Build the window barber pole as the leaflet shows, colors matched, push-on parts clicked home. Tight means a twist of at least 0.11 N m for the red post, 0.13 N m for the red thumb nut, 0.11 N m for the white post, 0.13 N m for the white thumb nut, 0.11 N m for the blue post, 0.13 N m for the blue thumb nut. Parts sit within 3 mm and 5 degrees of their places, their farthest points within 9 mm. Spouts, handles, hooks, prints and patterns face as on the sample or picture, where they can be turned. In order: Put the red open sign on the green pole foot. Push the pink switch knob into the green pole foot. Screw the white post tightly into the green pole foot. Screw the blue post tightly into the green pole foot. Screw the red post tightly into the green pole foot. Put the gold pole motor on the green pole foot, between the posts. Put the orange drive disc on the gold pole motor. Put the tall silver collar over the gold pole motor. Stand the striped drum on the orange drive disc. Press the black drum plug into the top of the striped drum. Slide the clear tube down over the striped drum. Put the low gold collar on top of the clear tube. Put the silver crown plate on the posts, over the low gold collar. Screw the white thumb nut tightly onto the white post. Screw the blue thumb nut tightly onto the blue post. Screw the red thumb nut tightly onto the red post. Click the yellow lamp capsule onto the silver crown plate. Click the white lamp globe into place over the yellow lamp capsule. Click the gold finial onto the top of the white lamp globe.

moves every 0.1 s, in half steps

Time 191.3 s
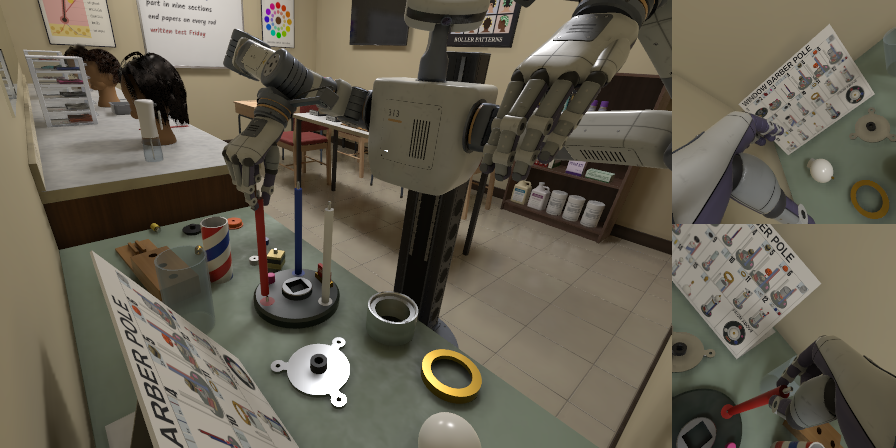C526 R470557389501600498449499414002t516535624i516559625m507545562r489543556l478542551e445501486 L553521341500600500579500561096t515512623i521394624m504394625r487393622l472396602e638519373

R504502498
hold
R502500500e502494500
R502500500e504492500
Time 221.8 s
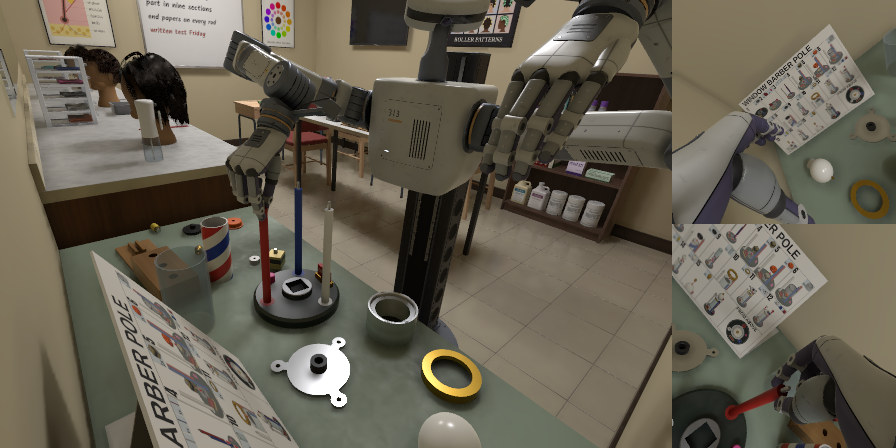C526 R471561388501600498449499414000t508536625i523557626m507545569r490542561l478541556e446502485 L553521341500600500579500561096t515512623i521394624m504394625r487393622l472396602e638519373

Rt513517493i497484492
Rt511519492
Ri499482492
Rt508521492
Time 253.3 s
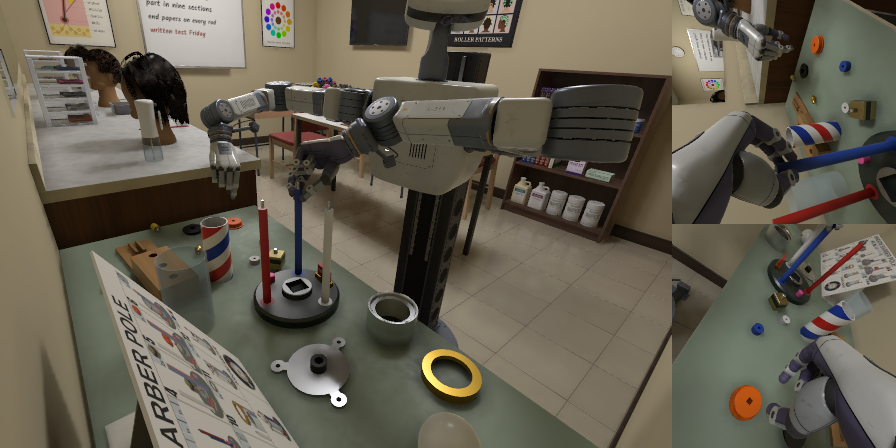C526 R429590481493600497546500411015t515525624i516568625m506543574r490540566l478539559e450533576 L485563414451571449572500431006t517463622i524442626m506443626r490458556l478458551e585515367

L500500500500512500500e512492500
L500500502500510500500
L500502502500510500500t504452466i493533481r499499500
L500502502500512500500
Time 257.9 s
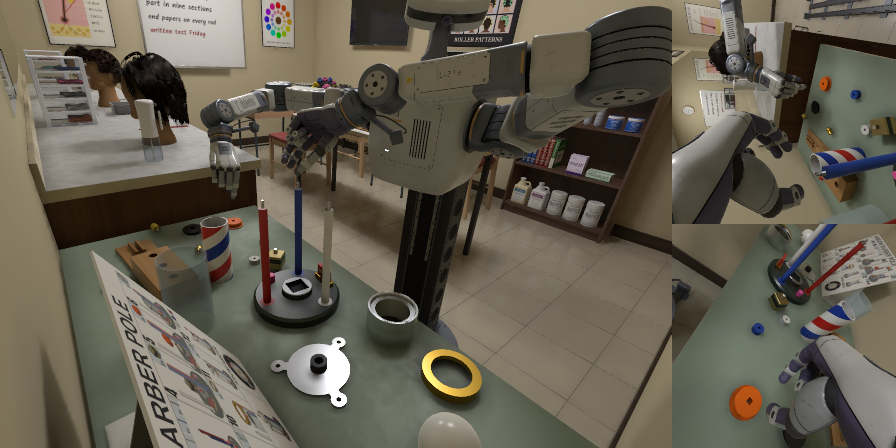C526 R429590481493600497546501411015t515525624i516568625m506543574r490540566l478539559e450533576 L481548418440574470548503412044t515482624i524423625m506423625r490460566l479461560e591494373

L453484547520470491500
L459496541520468491500
L467514531520468491500
L473530525520468491500
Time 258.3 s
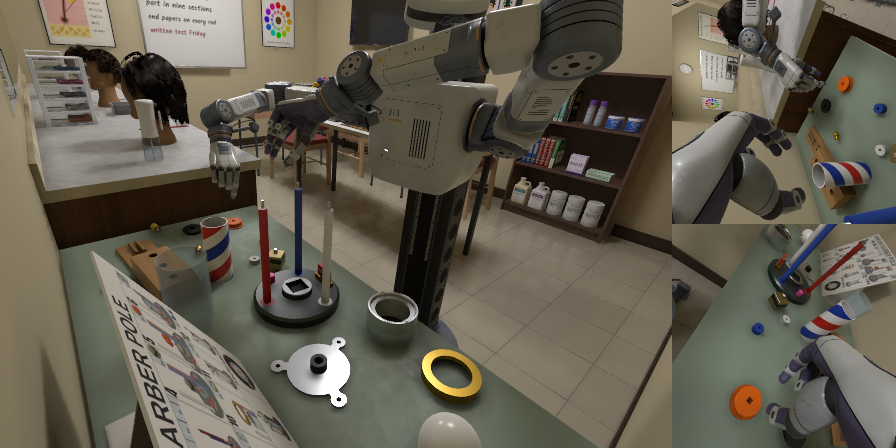C526 R429590481493600497546500411015t515525624i516568625m506543574r490540566l478539559e450533576 L473547427452582469566511426048t515485624i524422625m506421625r490460566l479461560e578488380

L480550517520470491500
L486564510520470493500
L492576504522468493500e460554487
L498582502520468491500
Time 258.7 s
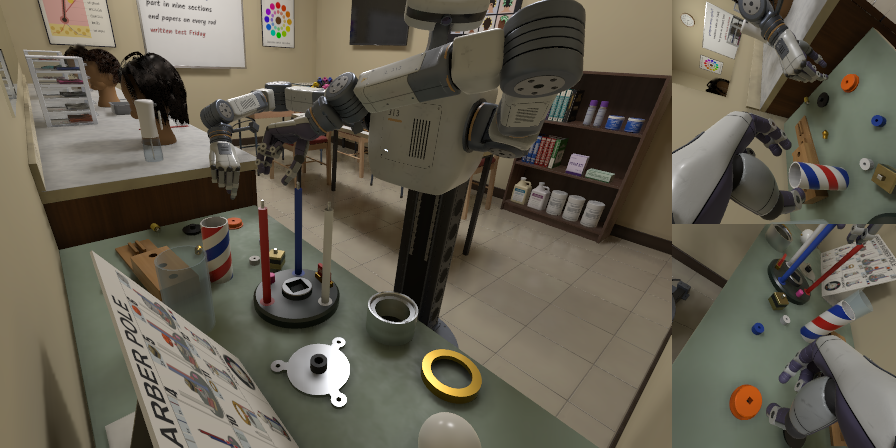C526 R429590481493600497546500411015t515525624i516568625m506543574r490540566l478539559e450533576 L470560429464589472581515444048t515485624i524422625m506421625r490460566l479461560e568496379

L498586500520470491500
L498590500520470491500
L498590498520468491500e470574489
L498588498520468491500e472568495
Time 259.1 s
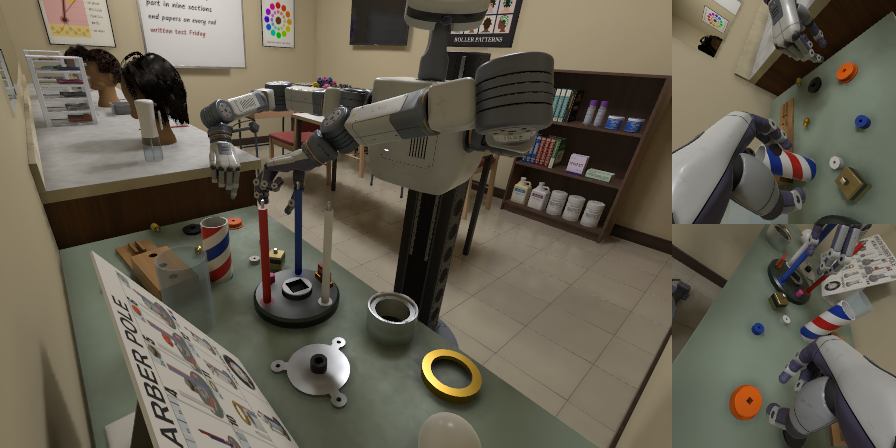C526 R429590481493600497546500411015t515525624i516568625m506543574r490540566l478539559e450533577 L470578430476595479592516465048t515485624i524422625m506421625r490460566l479461560e562510376

L498580498518472491500
L500576500514476492500
L500558500508486496500
L500542500504494498500
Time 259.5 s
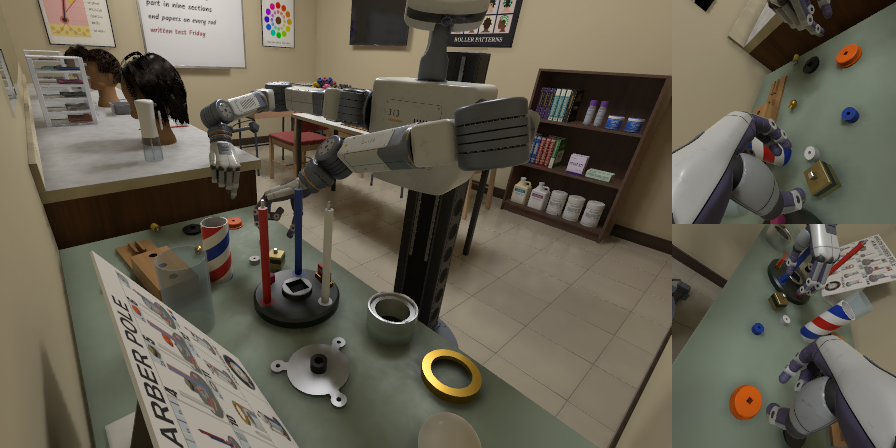C526 R429590481493600497546500411015t515525624i516568625m506543574r490540566l478539559e450534577 L470593430484598485597514482048t515485624i524422625m506421625r490460566l479461560e558523376

L500520500
L500508500
hold
hold
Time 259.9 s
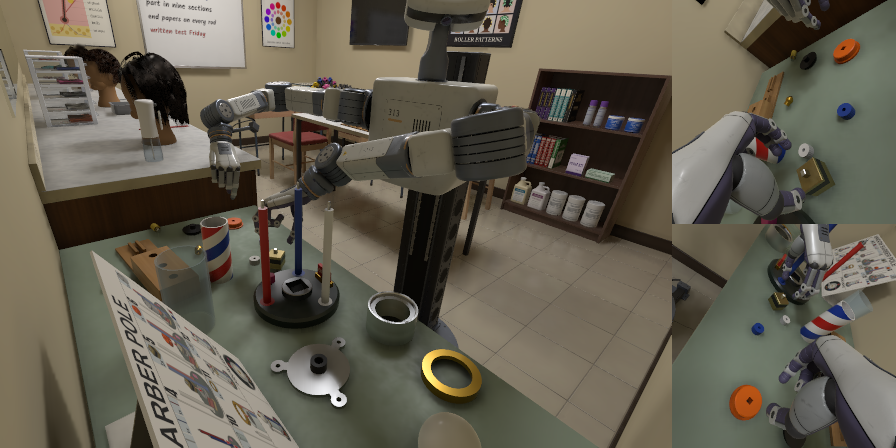C526 R429590481493600497546500411015t515525624i516568625m506543574r490540566l478539559e450534577 L470596430484598486598513483048t515485624i524422625m506421625r490460566l479461560e557525376

hold
L498516498500498500500
L496534498
L494548498
L496548500e492534502
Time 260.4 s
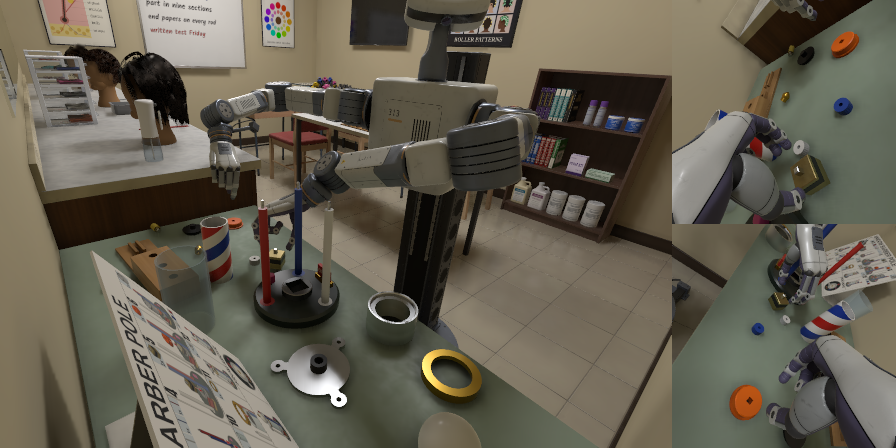C526 R429590481493600497546500411015t515525624i516568625m506543574r490540566l478539559e450534577 L470601429484598486598513484048t515485624i524422625m506421625r490460566l479461560e557530376

L498544500e496528502
L500532500e498524502
L500518500e498516502
Le500506500
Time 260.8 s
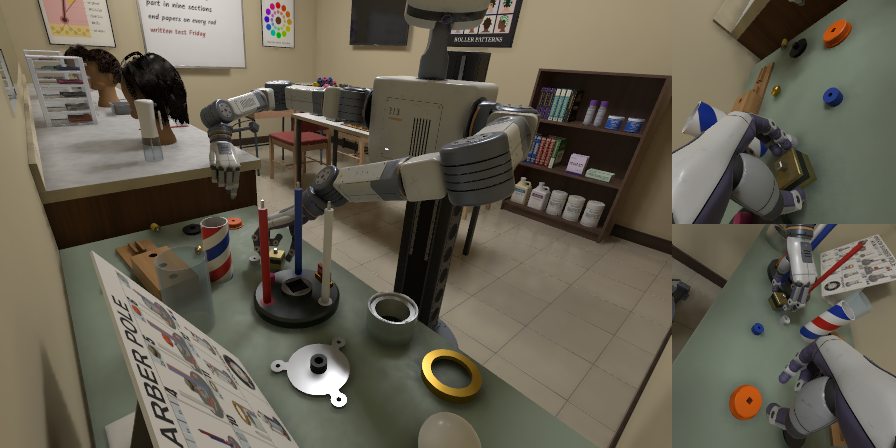C526 R429589481493600497546500411015t515525624i516568625m506543574r490540566l478539559e450533576 L469608429484598486598513484048t515485624i524422625m506421625r490460566l479461560e556535376

hold
L500498500
hold
Lt500494500i500505500m500505500
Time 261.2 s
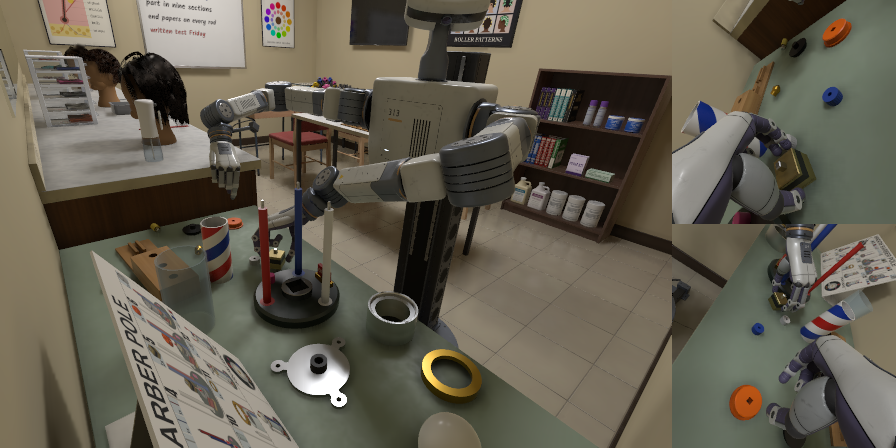C526 R429590481493600497546500411015t515525624i516568625m506543574r490540566l478539559e450533576 L469608429484598485598513484048t515485624i524422625m506421625r490460566l479461560e556535376

hold
Li500505500m500505500
Lt500496500i500505500m500505500
Lt500496500i500505500m500505500
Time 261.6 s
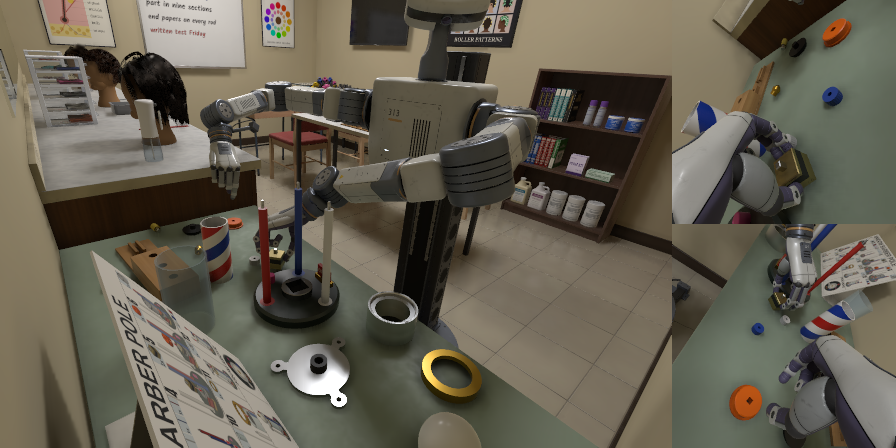C526 R429590481493600497546500411015t515525624i516568625m506543574r490540566l478539559e450533576 L469608429484598486598513484035t515478624i524428625m506428626r490460566l479461560e556535376

Li500505500m500505500
Lt500498500i500501500m500501500
Lt500492498i500503499m500503498r500500498l500499498
Lt501487497i499505499m500505498r500500497l501500497
Lt501486497i499506499m500506498l501499497
Lt501486497i499508499m500508498r500500497l501499497
Li499508498r500500497
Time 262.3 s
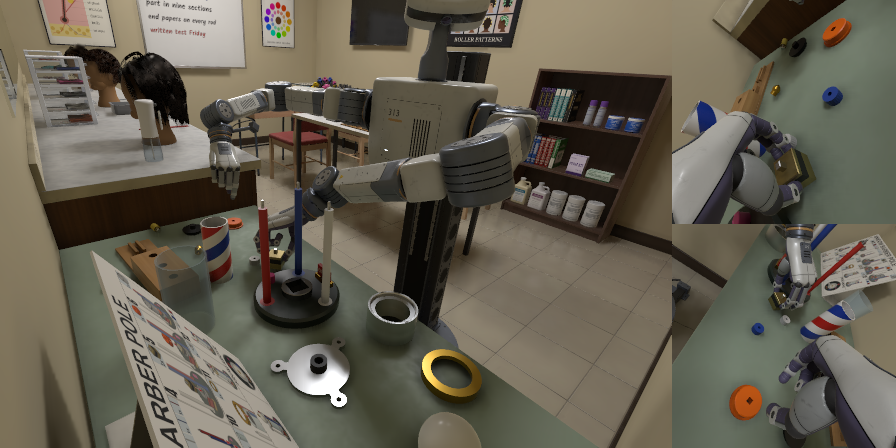C526 R429590481493600497546500411015t515525624i516568625m506543574r490540566l478539559e450533576 L469608429484598486598513484032t515477624i524430626m506429625r490460563l479461557e556535376

Ll500500498
Lt501486497r500500497l500500498
hold
L500496500r500499497l500499498
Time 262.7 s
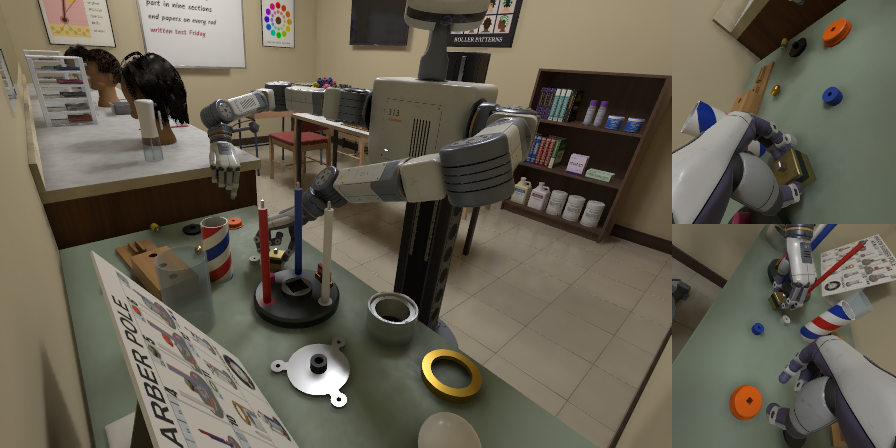C526 R429590481493600497546500411015t515525624i516568625m506543574r490540566l478539559e450533576 L469608429484598486598513484032t515477624i523431625m506430625r490460559l479460554e556535376

L500480500
L500456500500498502500
L500430500500492502500r500499498l500499498e502448500
L500410500500486500500
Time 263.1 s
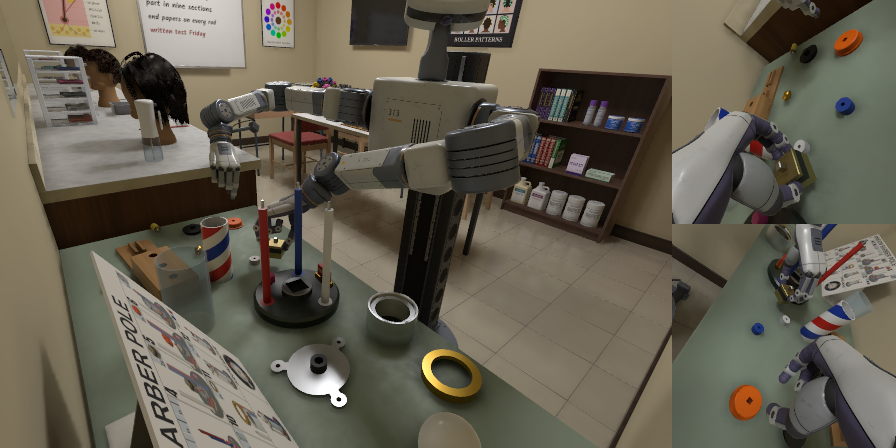C526 R429590481493600497546500411015t515525624i516568625m506543574r490540566l478539559e450533576 L469598429484598485598514487032t516477624i523431625m506430625r490459557l478459551e556530376

L498396502500480498500
L498388502500478498500r499498499e498424514
L498384500500476500500e500418518
L500380500500476500500
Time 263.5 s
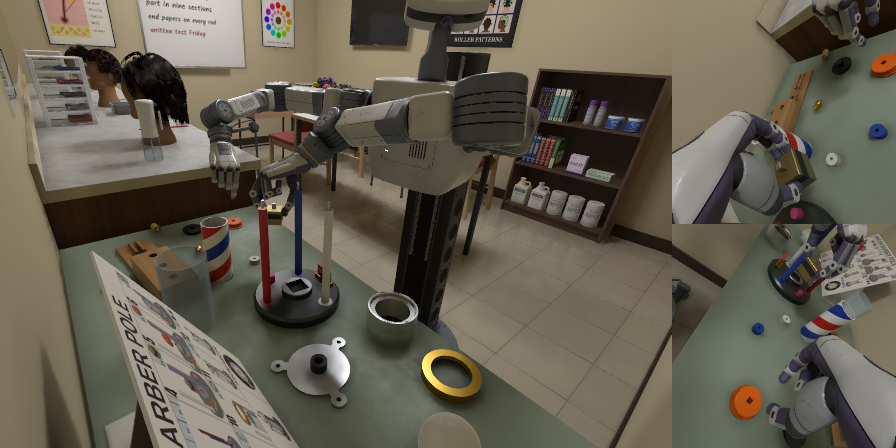C526 R429590481493600497546500411015t515525624i516568625m506543574r490540566l478539559e450534576 L469575429487598483599514503032t516477624i523431625m506430625r490457556l478458551e556514378

L500382500500476500500
L498382500498476500500
L500382496498474500500e505428528
L504388486500472498500e511432526
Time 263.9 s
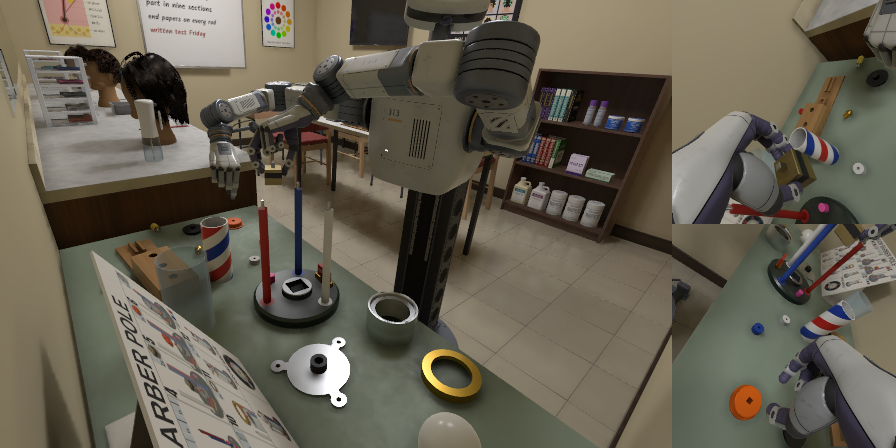C526 R429590481493600497546500411015t515525624i516568625m506543574r490540566l478539559e450533576 L470552428490598480597514520032t516477624i523431625m506430625r490457556l478458551e557500383

L519408459500468498500e528446511
L532434431500466500500e542464495
L545474409500468500500e555488476
L549508399500472500500e559506466
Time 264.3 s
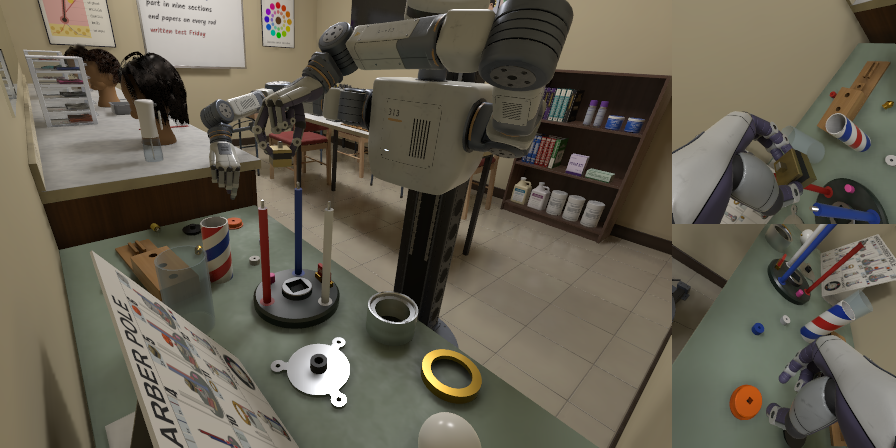C526 R429590481493600497546500411015t515525624i516568625m506543574r490540566l478539559e450533576 L477541414495598479590513541032t516477624i523431625m506430625r490457556l478458551e565492383

L549528399500474500500e559518462
L545538407500476500500e553522465
L534550433500484500500
L521564459500490498500
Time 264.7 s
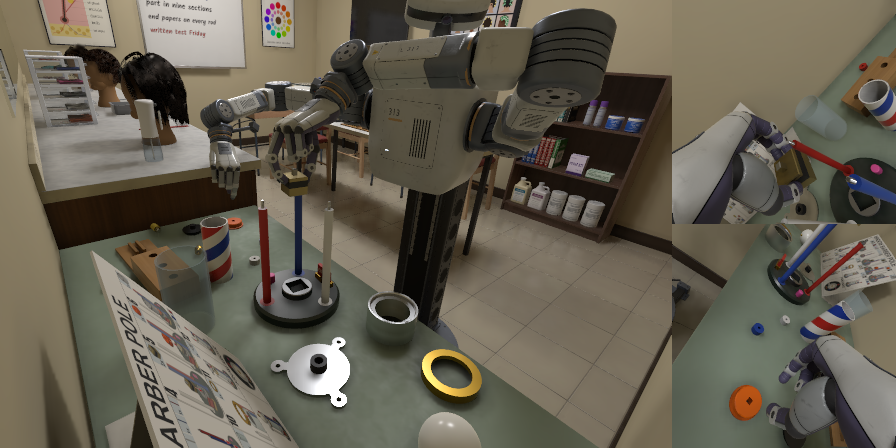C526 R429589481493600497546500411015t515525624i516568625m506543574r490540566l478539559e450533576 L485550398498598479583513554032t516477624i523431625m506430625r490457556l478458551e576497375

L508572484
L502576496498498500500
L500578502e486534492
L500576502e486530494
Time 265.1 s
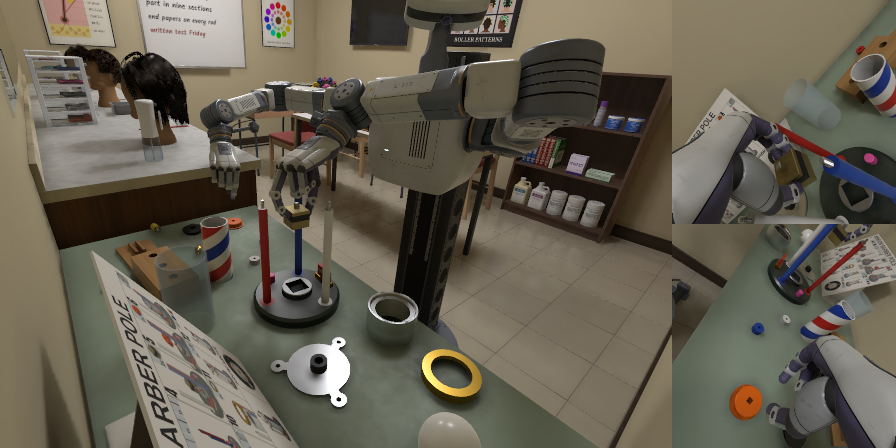C526 R429590481493600497546500411015t515525624i516568625m506543574r490540566l478539559e450533577 L485565396499598478582513555032t516477624i523431625m506430625r490457556l478458551e574505373

L500576502
L500578502
L500576500
L500576500e484544496
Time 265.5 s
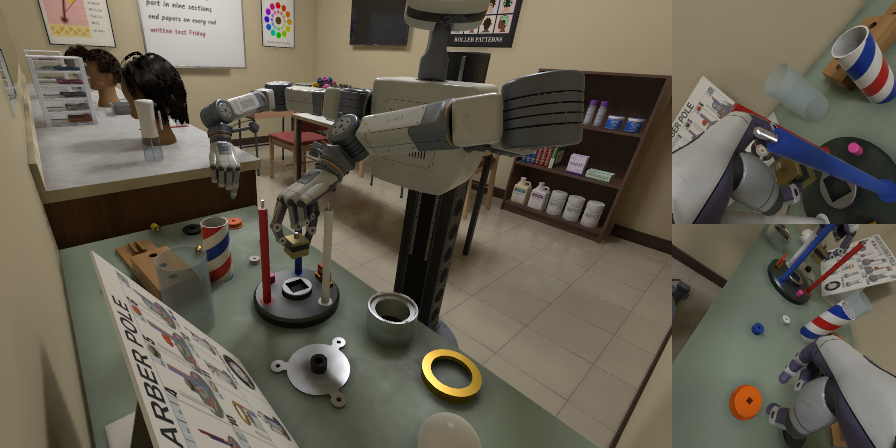C526 R429590481493600497546500411015t515525624i516568625m506543574r490540566l478539559e450533576 L485581396499598478582513555032t516477624i523431625m506430625r490457556l478458551e571513371

L502576500e482540500
L502574502e486540498
L500560502e486538500
L500546500e494528498
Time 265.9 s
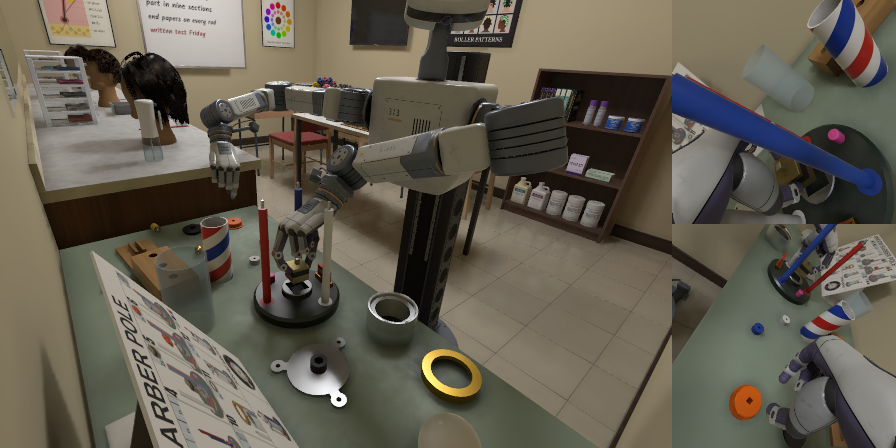C526 R429590481493600497546500411015t515525624i516568625m506543574r490540566l478539559e450533576 L485595397499598478583513555032t516477624i523431625m506430625r490457556l478458551e568521371

L500524500
hold
hold
hold
hold
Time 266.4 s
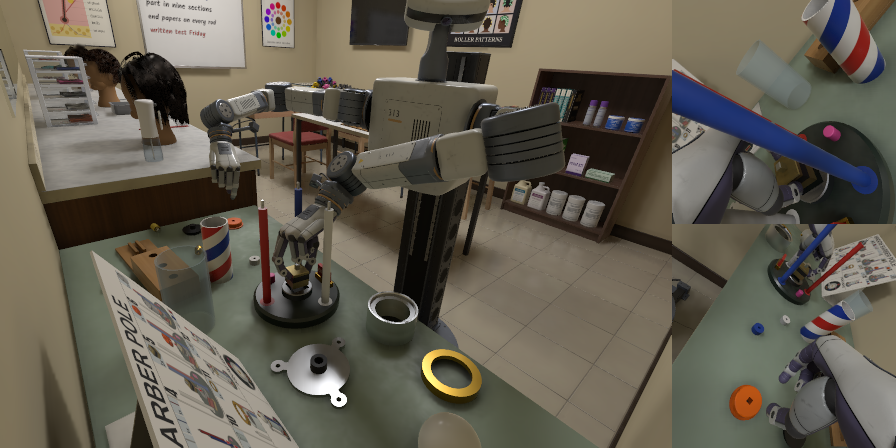C526 R429590481493600497546500411015t515525624i516568625m506543574r490540566l478539559e450534577 L486597397499598478582514555032t516477624i523431625m506430625r490457556l478458551e567523371

L500506502502500498500
L500514504502500496500
L500520504
L500522502
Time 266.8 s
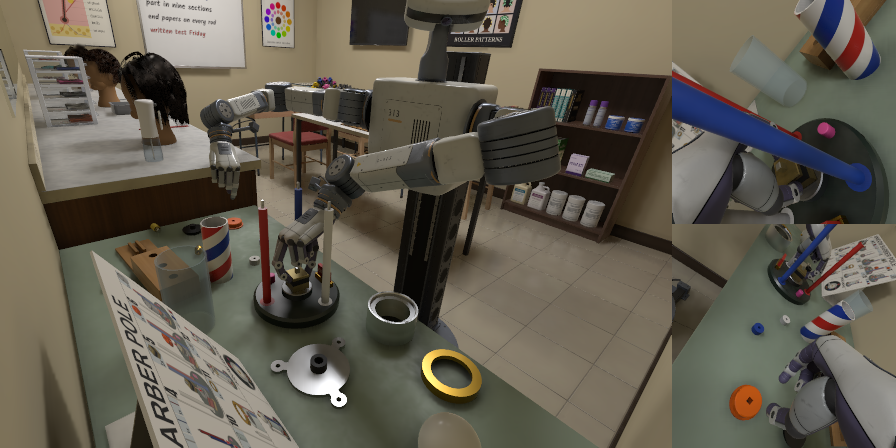C526 R429590481493600497546500411015t515525624i516568625m506543574r490540566l478539559e450534577 L486600397500598479583512555032t516477624i523431625m506430625r490457556l478458551e566524371

L500520500
L500516500
L500510500
hold
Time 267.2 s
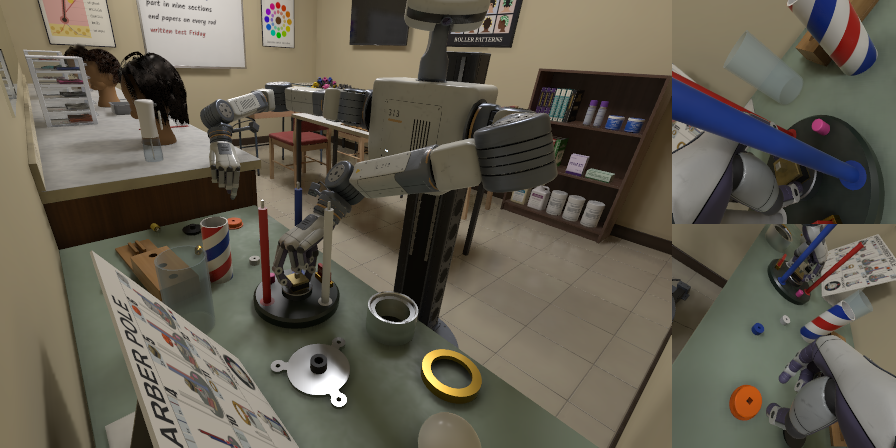C526 R429590481493600497546500411015t515525624i516568625m506543574r490540566l478539559e450534576 L485603397500598479583512555032t515477624i523431625m506430625r490457556l478458551e566527371

hold
Rt500499501i500502501m500500501
Rt499491502i500512502m499501512
Rt500478502i503524502m499510532
Rt500469499i506527499m498538546
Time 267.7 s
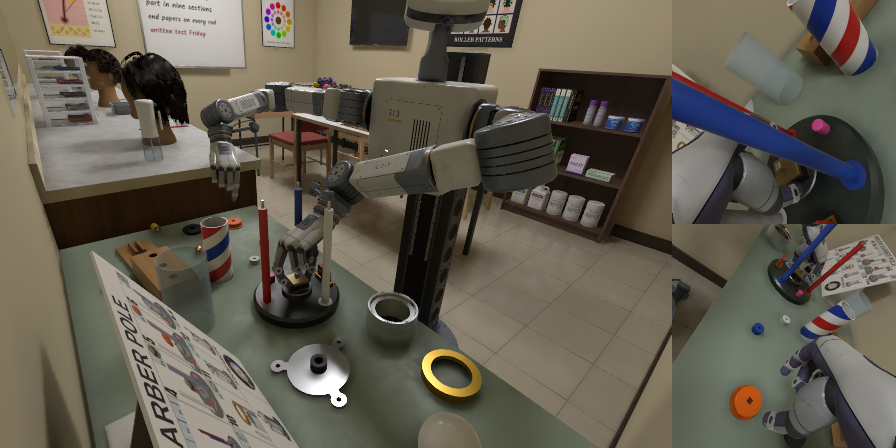C526 R429590481493600497546500411031t515516626i516581628m505544588r490540566l478539559e450534577 L485603397500598479583512555032t515477624i523431625m506430625r490457556l478458551e566527371

Rt501472497i506524497m500559537
Ri505515497m501547518
Rt500492498m502529503
hold
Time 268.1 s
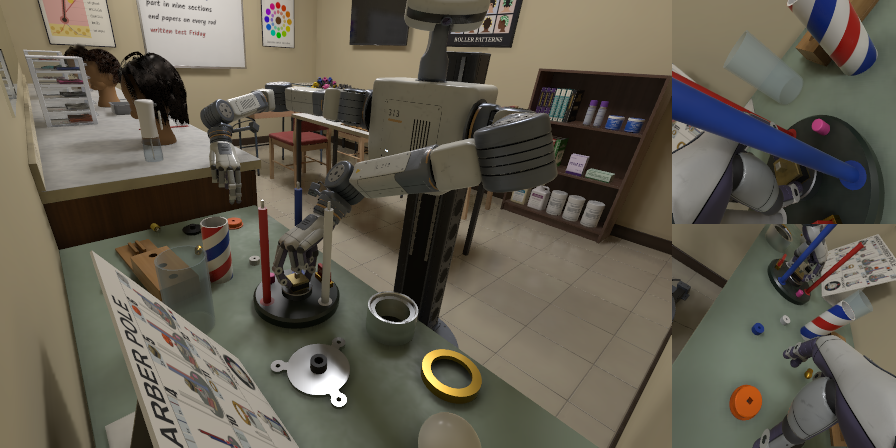C526 R429590481493600497546500411096t515488623i523605624m506603626r490540566l478539559e450534577 L485603397500598479583512555032t515477624i523431625m506430625r490457556l478458551e566527371

hold
R500512500t500514501i500491501m500490499 L502500500t501491498i500504499m499504499
R500526500t500516501i500488501 L504498500502502500500t500499500i500501500m500501500
R500538500t500514501i500487501m500489500 Lt500502500i500498500m500498500
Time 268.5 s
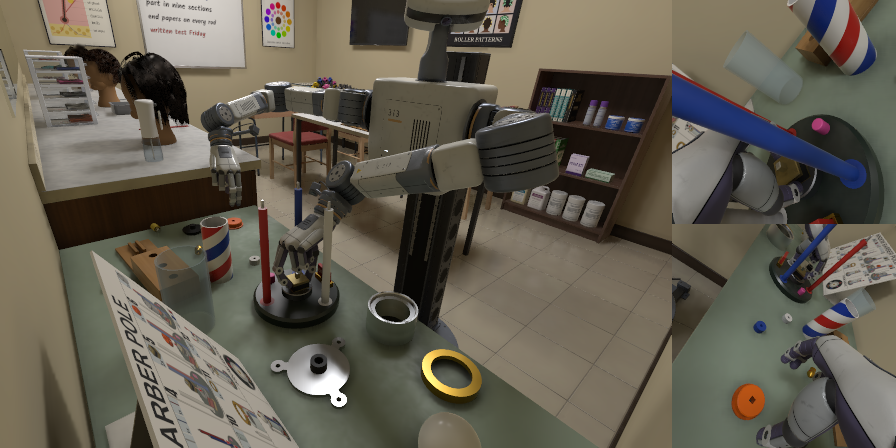C526 R429593481493600497546500411079t515502624i523595626m506596625r490540566l478539559e450534576 L486603397500598480583511554033t516478624i524429625m506429626r490457556l478458551e566527371

R500542500i501489500m500488500 L502496500t500504500i500497500m500497500
R502536500t500506500i500496500m500495500 L500478500t500508500i500493500m500492500r500501501l500501501
R500526500i500498500m500495500 L500454500t500506500i500493500m500492500r500501502e504466502
Rt500501500i500501500m500499500l501500500 L500430500i500495500m500495500r500502506l501502505e510450502
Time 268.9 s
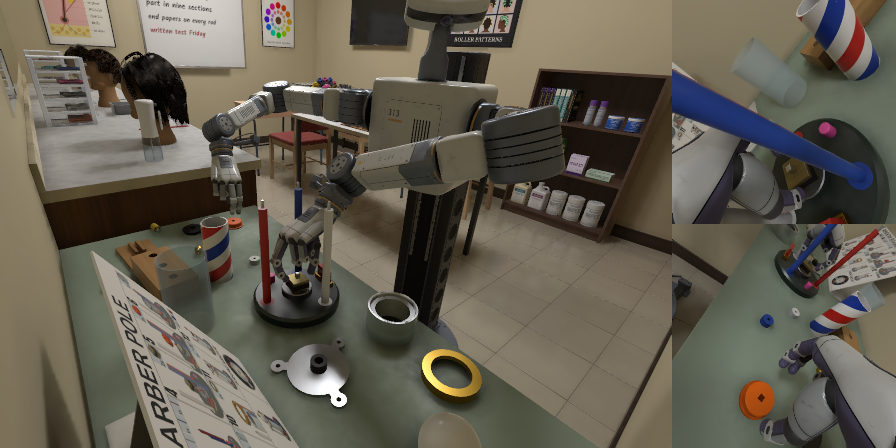C526 R429599481493600497546500411065t515508624i523588626m506588625r490540566l478539559e449534575 L486597397500598480583511554048t515484624i524422625m506421626r490458557l478459552e567524371

Rt500506500i500496500m500495500r500500499l501500499 L498414500m500499500r500501504l501501504e512444504
R500500500t500501500i500497500m500498500r500500501l501500500 L498406498r501503504l501502504e518444504
Ri500501500r500500501 L500402498r500501505l500501504
Ri500499500r500500501l500500501 L500404500500500498500l500500504
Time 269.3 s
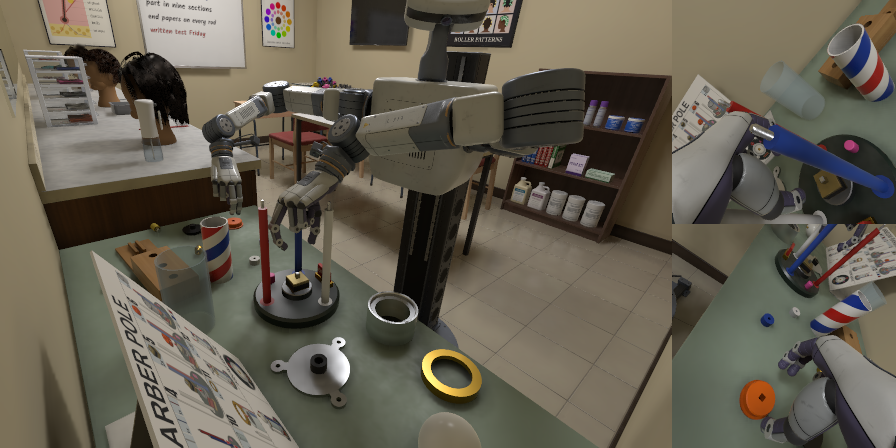C526 R429600481493600497546500411061t515510624i524587626m506585625r490540566l479539559e449534575 L486578397500598480583511554049t515485624i524421625m506421626r490460564l478461558e571513371

L500406500r500499503
L500406500e518448510
L500408498r500500501e520450511
L504408498500502500500e524454511
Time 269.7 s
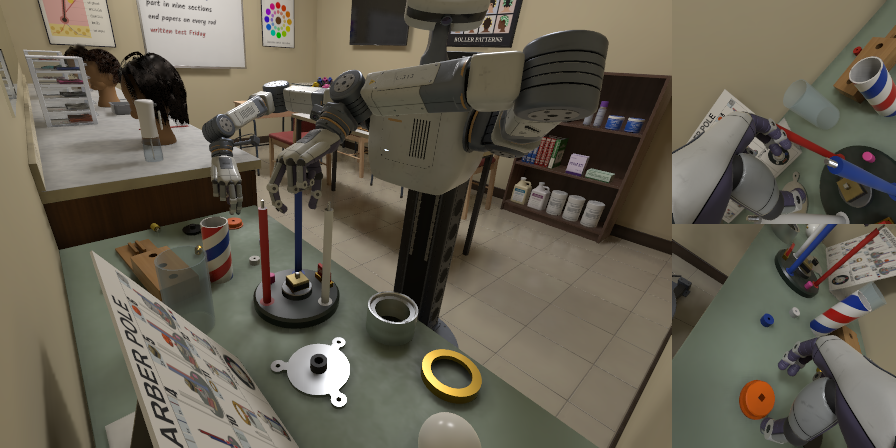C526 R429600481493600497546500411061t515509624i523585626m506585625r490540566l479539560e449534575 L486561397500598480583511554049t515485624i524421625m506421626r490460566l478461559e575502373

L516412494502506500500e538464503
L546432487504518498500e574482488
L579452478506530496500e615502475
L597468473508538496500
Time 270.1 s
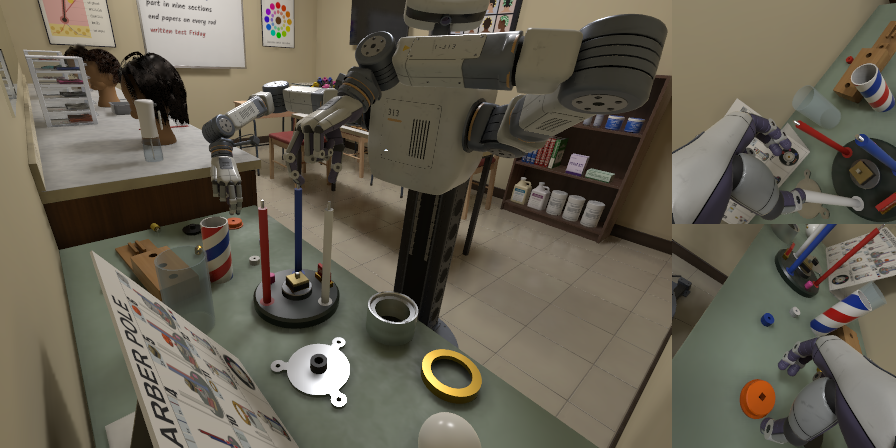C526 R429600481494600497546500411061t515509624i523585626m506585625r490540566l479539560e449534575 L497546394499599483591508542049t516485624i524421625m506421626r490460566l478461559e589498371

L597476473510538496500
L593488473510538496500
L589502474510538496500
L589518474508538494500
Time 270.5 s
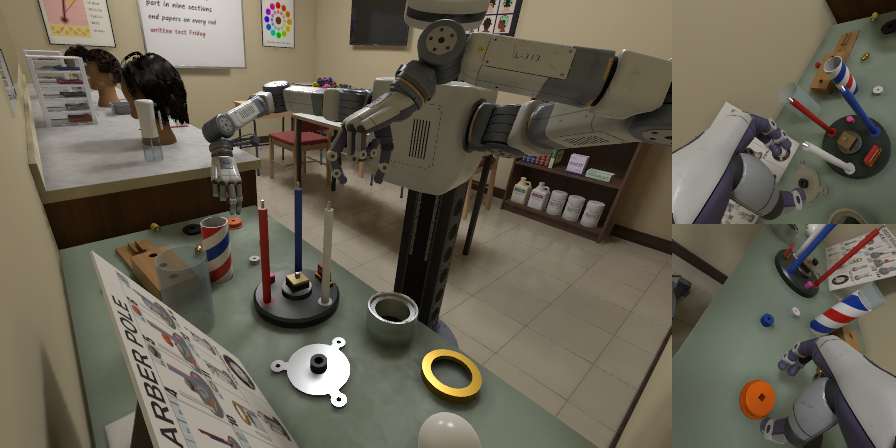C526 R429600481493600497546500411061t515509624i523585626m506585625r490540566l479539560e449534575 L516544389498599490599504516049t516485624i524421625m506421626r490460566l478461559e615507368

L589532476508538494500
L585544476510538496500
L583552478510538496500e591550527
L577554478508536496500
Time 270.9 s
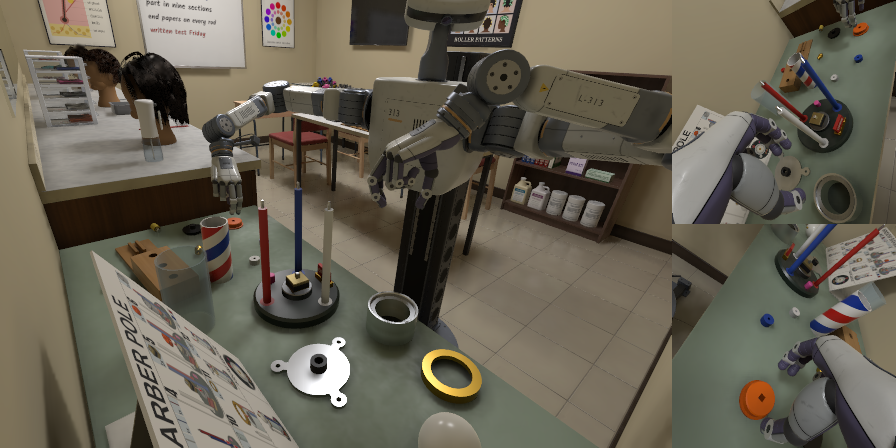C526 R429600481493600497546500411061t515509624i523585626m506585625r490540566l479539560e449534575 L533553385498600497599501490049t516485624i524421625m506421626r490460566l478461559e636519372

L567548482506532496500
L550538485504524496500
L532526491504516496500
L516512494502508498500
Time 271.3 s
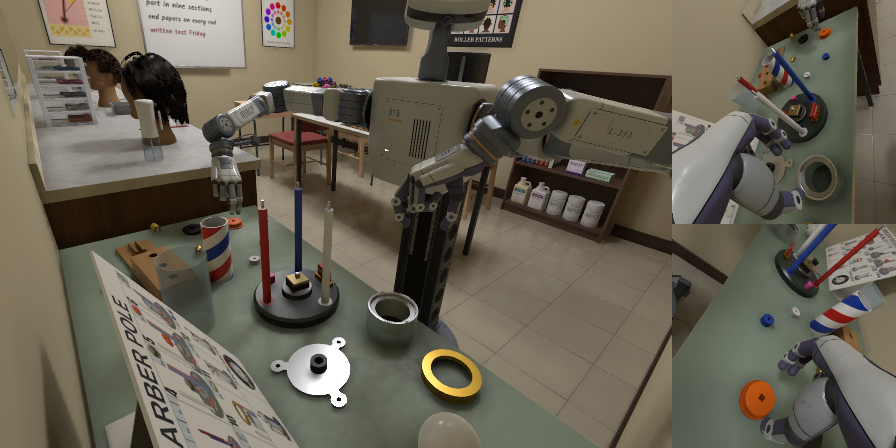C526 R429600481493600497546500411061t515509624i523585626m506585625r490540566l479539560e449534575 L543560383500600501597500475049t516485624i524421625m506421626r490460566l478461559e645525376

L506504498
hold
hold
hold
R500516500
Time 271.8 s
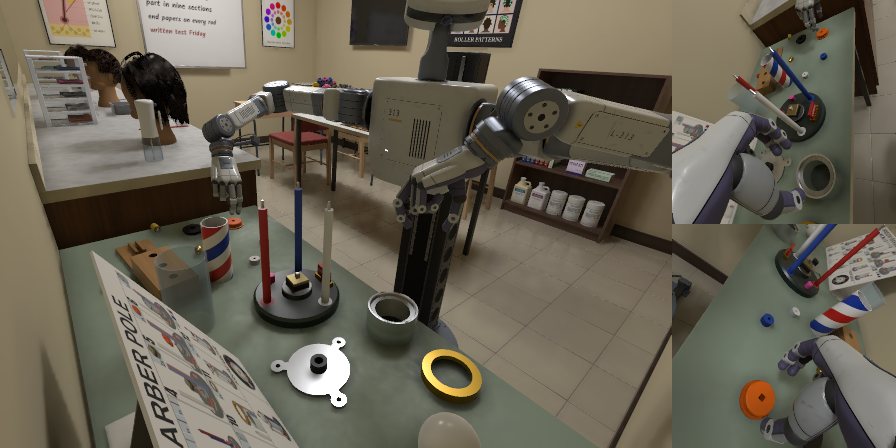C526 R429600481493600497546500411061t515509624i523585626m506585625r490540566l479539560e449534575 L543560382500600501597500474049t516485624i524421625m506421626r490460566l478461559e646525377

R500534500
R500546500
R500548500
R500542500
